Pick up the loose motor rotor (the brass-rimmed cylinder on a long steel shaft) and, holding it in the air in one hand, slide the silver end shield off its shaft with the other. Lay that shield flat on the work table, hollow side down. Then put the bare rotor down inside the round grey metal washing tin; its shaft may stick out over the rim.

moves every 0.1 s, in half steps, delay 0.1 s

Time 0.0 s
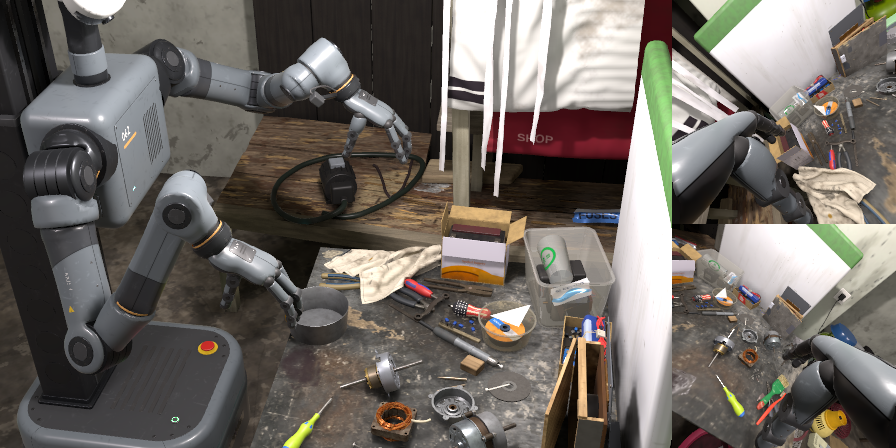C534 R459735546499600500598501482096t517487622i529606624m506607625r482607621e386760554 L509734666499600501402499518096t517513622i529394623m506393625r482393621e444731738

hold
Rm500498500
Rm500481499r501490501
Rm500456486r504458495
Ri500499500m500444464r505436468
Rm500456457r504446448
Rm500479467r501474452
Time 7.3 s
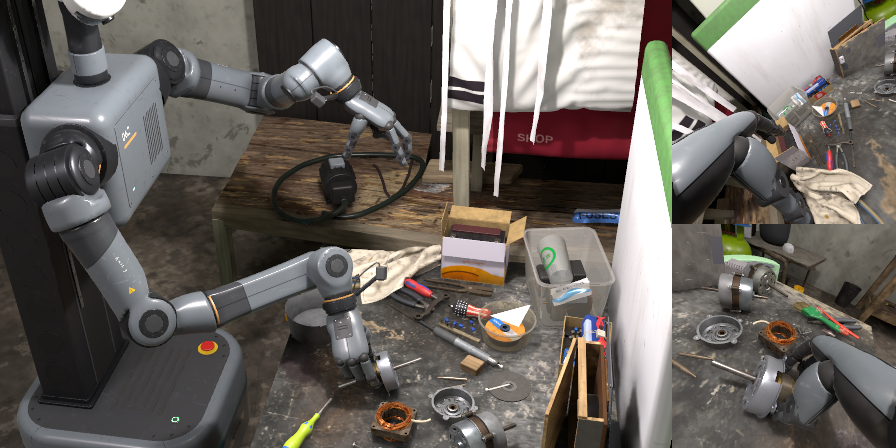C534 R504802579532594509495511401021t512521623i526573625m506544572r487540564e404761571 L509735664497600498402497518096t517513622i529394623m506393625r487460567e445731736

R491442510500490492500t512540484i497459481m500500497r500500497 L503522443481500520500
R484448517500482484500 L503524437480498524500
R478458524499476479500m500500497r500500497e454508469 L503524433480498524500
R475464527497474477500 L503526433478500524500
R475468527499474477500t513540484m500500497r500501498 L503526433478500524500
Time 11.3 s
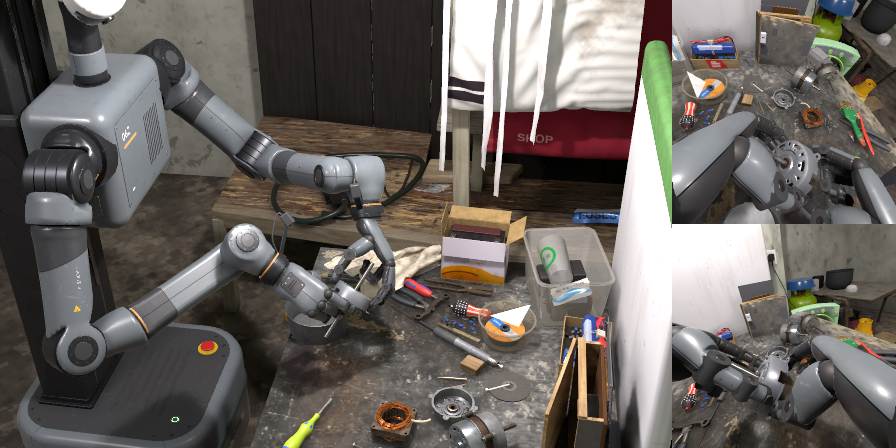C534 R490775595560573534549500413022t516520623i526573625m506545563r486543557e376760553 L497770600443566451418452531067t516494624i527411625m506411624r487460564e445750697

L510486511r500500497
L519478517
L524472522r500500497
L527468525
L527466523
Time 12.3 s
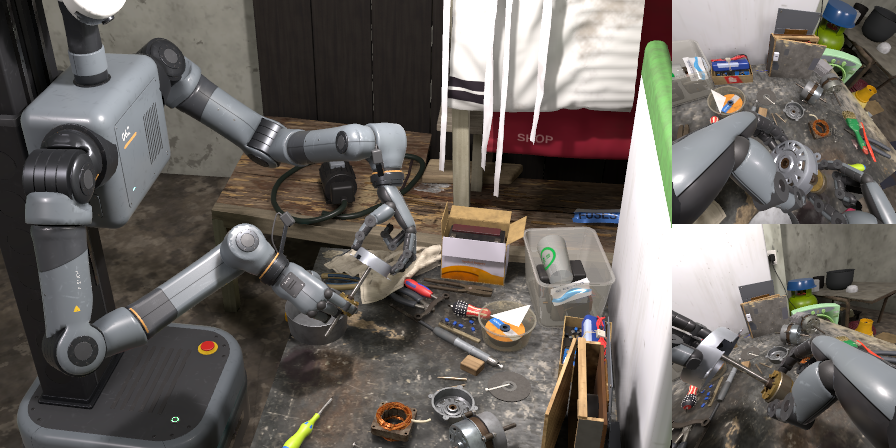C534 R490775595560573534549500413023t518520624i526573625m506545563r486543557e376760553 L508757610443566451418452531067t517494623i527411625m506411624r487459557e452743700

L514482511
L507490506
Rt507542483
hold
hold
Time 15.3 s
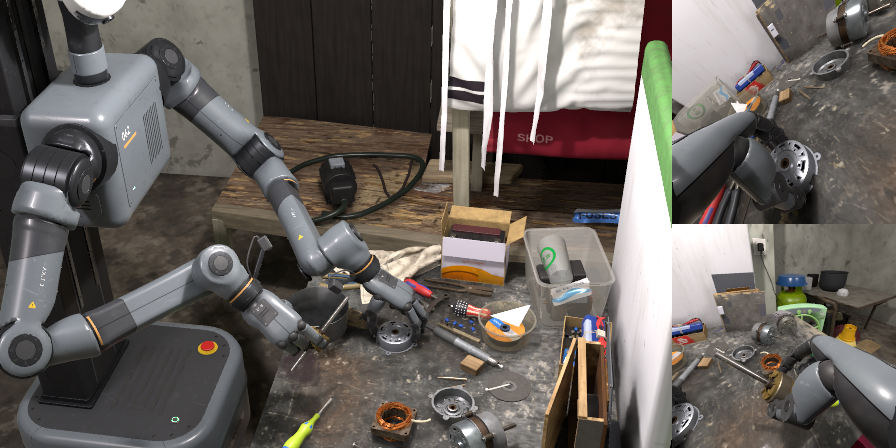C534 R477775571549582531551501414022t516520624i526573625m506545563r486543557e360748538 L516807612500600500403500523067t517495623i527411625m506411624r486457556e446749696

Lt500501500i500499500m500499500
Lt500501500i500498500m500498500
Lt500502500i500497500m500497500
Lt500506500i501494500m500494500r500501502
Lt500507500m500494500r500501505
Lt500505500m500496500r500501505
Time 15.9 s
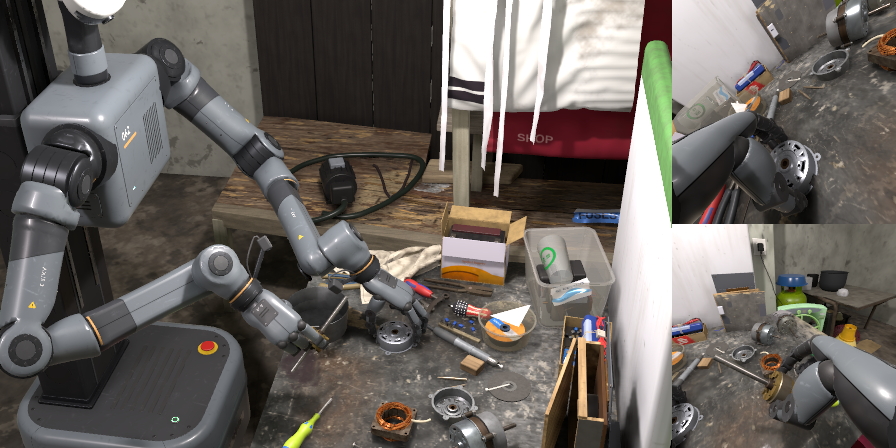C534 R477775571549582531551501414022t515520623i526573625m506545563r486543557e360748538 L516807612500600500403500523078t517500623i528405625m506406624r486458557e446749696

Lr500501505
L500498500r500501505
L500488500r500501505
R500498502 L500472500
R500500516500500502500 L500456502
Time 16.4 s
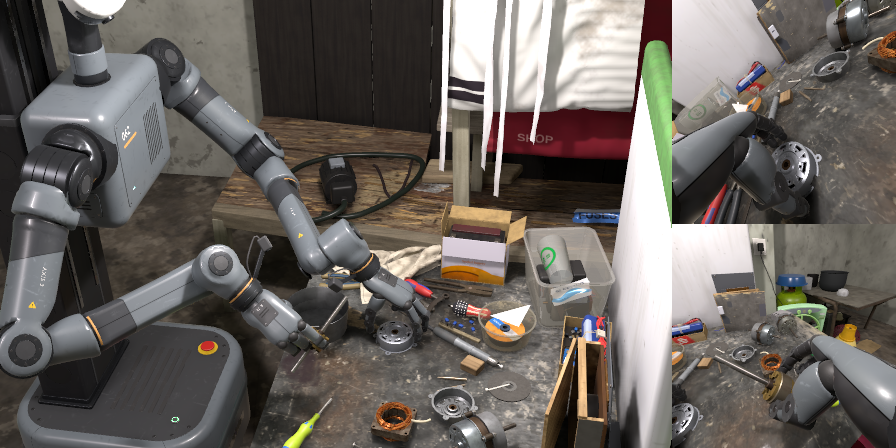C534 R477775571549582531551501414022t515520623i526573625m506545563r486543557e360748538 L516806612500600500403500523084t517504623i528404624m506403624r487459565e446749696

R500504535497498503500 L501442504
R503508558497498505500 L503434513
R504508577496498507500 L505432524e516484528
R504510587496496507500t511541484 L510434544
R504512587496496507500e552532539 L513436559
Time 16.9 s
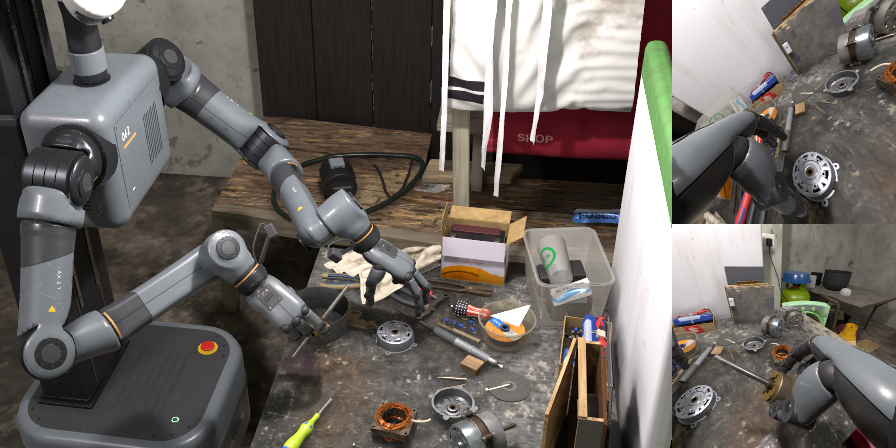C534 R477777585545585529552502415022t515520623i526573625m506545563r486543557e367753543 L517789616500600499403500523084t517503623i528404624m506403624r487459566e449746700

R504512587498498508500e553528543 L512440562
R504510589498498508500e553526547 L513444559
R504510589496496507500 L510458544
R504512587496496507500 L506474528
R505512585498496508500 L503488513
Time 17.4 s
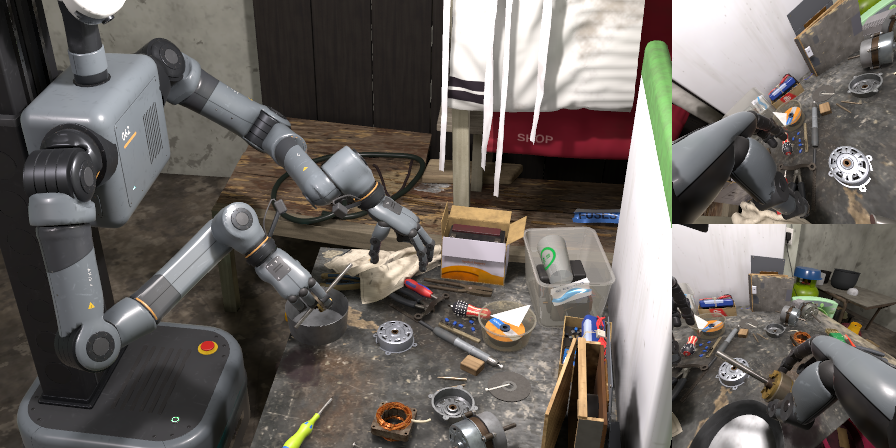C534 R477781609538589527555502416023t518520624i526573625m506545563r486543557e381761556 L519775630500600499403500523084t517503623i528404624m506403624r487459566e449742713

R503510583498496508500e545512554
R501508566499498506500
R502504544499498504500
R501502523t507542483
hold
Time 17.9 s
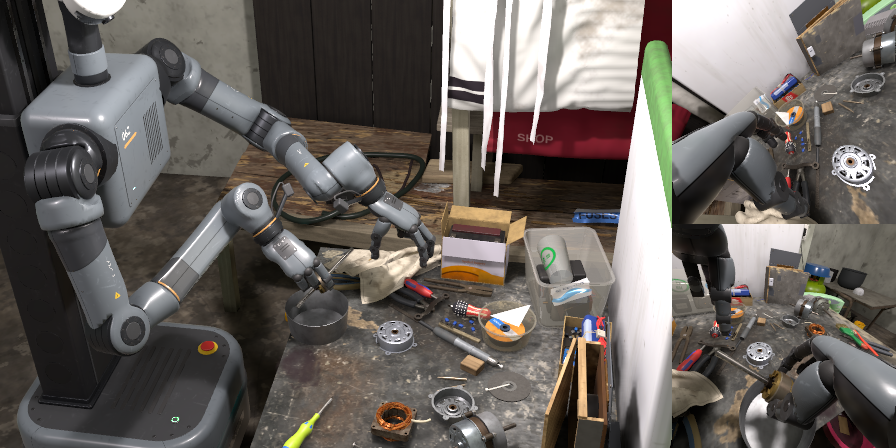C534 R478783627533591526557503418023t518520624i526573625m506545563r486543557e391765570 L520774632500600500403500523084t517503623i528404624m506403624r487459566e450742714

R498498500500500500500
hold
R500500500
R500510500502504500500
R500522500504506501500
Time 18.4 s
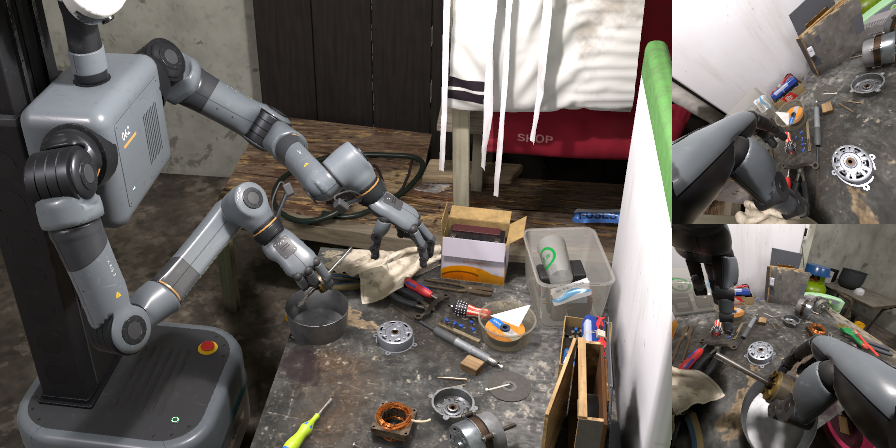C534 R478784627532591525556503417022t516520624i526573625m506545563r486543557e391765570 L520774631500600500403500523084t517503623i528404624m506403624r487459566e450742714

R502536500502504500500
R502546499502504500500
R500548498e493500494
R498546500e496500493
R498536500e495500497
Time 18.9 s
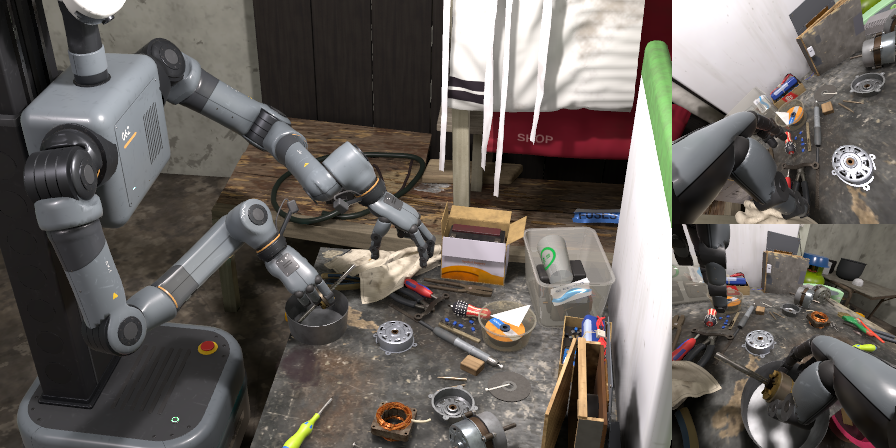C534 R478796627533591526553505415022t516520624i526573625m506545563r486543557e389765571 L520775631500600500403500523084t517503623i528404624m506403624r487459566e450742714

R498524500e496500499
R500516500
R500514500
hold
R500500500
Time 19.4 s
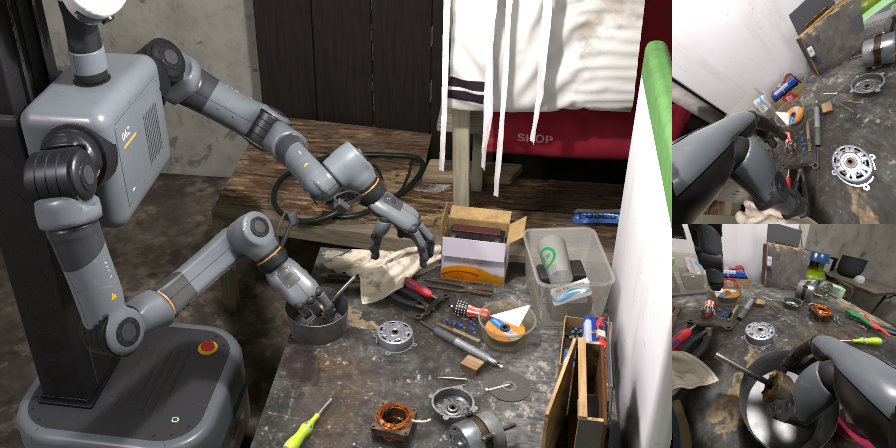C534 R478802627533591526553505415022t516520624i526573625m506545563r486543557e388765570 L520775631500600500403500523084t517503623i528404624m506403624r487459566e450742714

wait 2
R500500500t504522495i498477494
Rt500499500i500499500
Ri500501500
Rt500499500i500501500
Rt500499500i500502500
Rt501498500i500502500
Rt501491499i501508500m500499504r500499504
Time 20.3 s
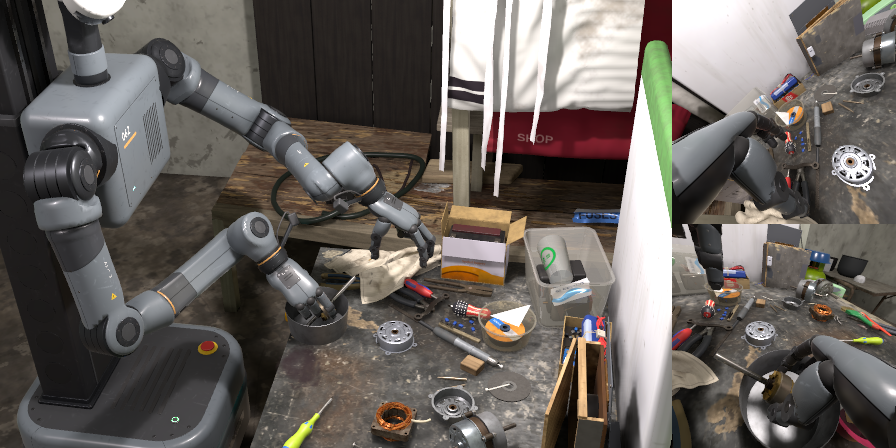C534 R478802627533591526553505415027t516517624i526576625m506545563r486543557e388765570 L520774631500600500403500523084t517503623i528404624m506403624r487459566e450742714

Rt501489500i501512500m500498507r500499505
Rt501492500i501509500m500499508r500499505
Rt500497500i500503500m500500507r500499505
Ri500498500m500501505r500499505
Rt500501500m500500503r500499504
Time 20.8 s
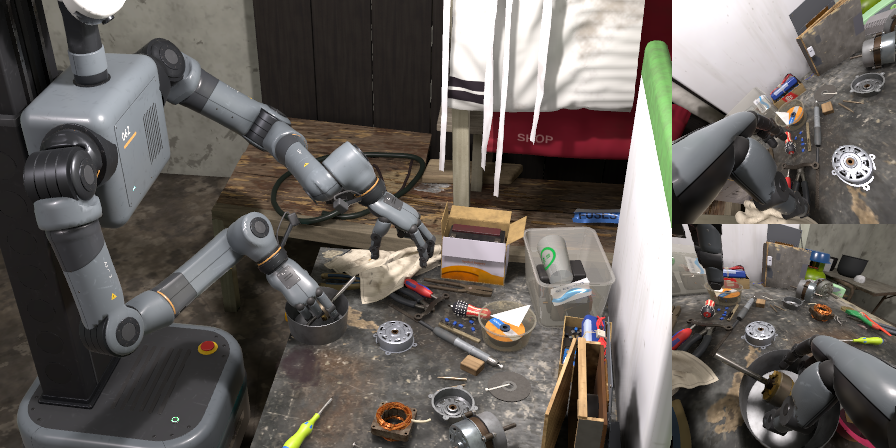C534 R478802627533591526553505415041t517507623i527586625m506544572r487541563e388765570 L520774631500600500403500523084t517503623i528404624m506403624r487459566e450742714

R498490500
R496476499m500500501
R497460497
R497446497
R495432497e511498498
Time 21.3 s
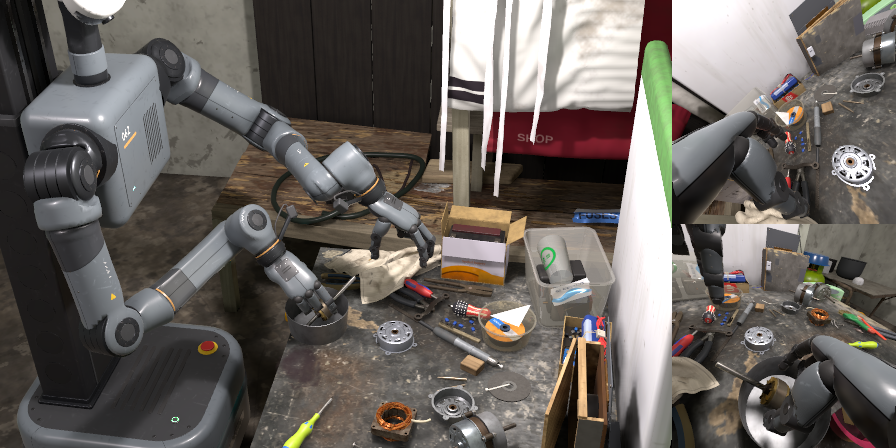C534 R477796626533591526553505415040t517508624i527584625m506544575r487541566e387765570 L520774631500600500403500523084t517503623i528404624m506403624r487459566e450742714

R491418494e515496497
R488408491e516498504
R486402490e520498509
R488414491e522498509
R493440496
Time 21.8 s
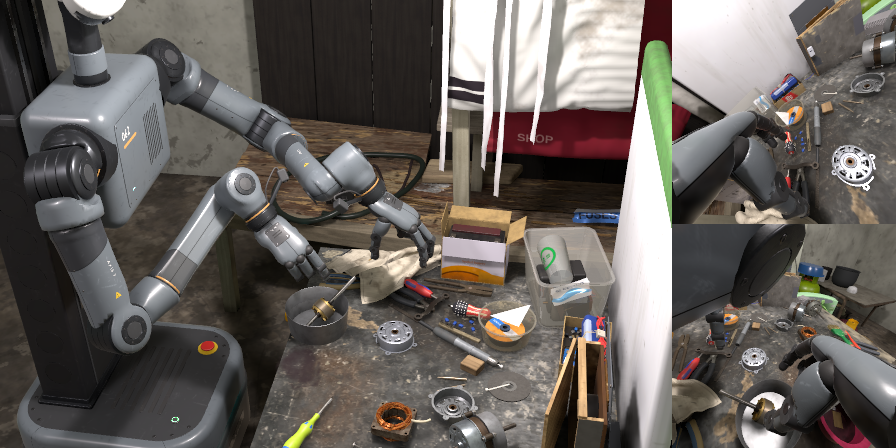C534 R475772624533591526553505415040t517508624i527584625m506544575r487541566e391765571 L520774631500600500403500523084t517503623i528404624m506403624r487459566e450742714

R497468497
R498486500
hold
R500500500
hold
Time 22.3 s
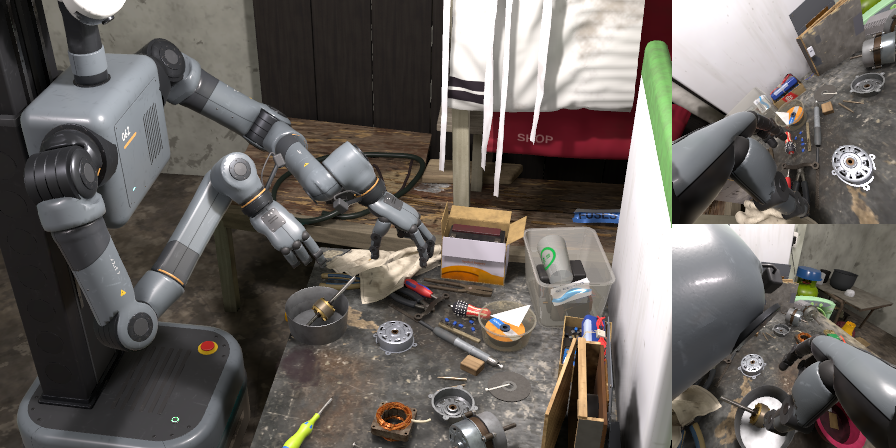C534 R474766624533591526553505415040t517508624i527584625m506544575r487541566e394765572 L520774631500600500403500523084t517503623i528404624m506403624r487459566e450742714

hold
hold
hold
hold
hold
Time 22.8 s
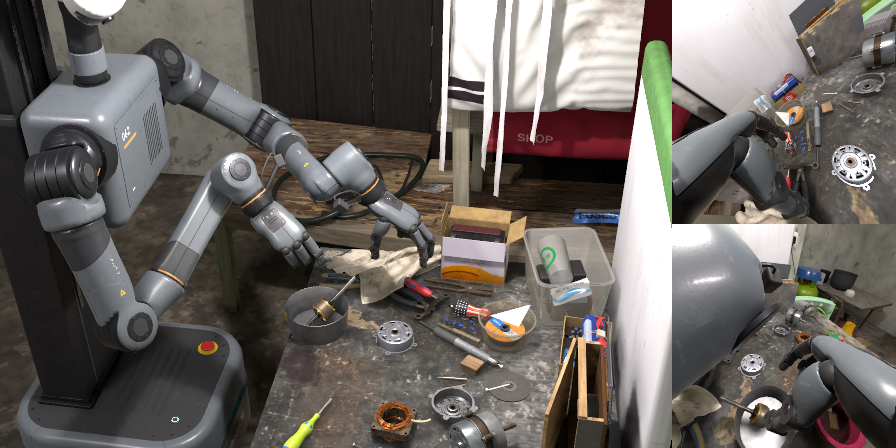C534 R474766624533591526553505415040t517508624i527584625m506544575r487541566e394765572 L520774631500600500403500523084t517503623i528404624m506403624r487459566e450742714

done
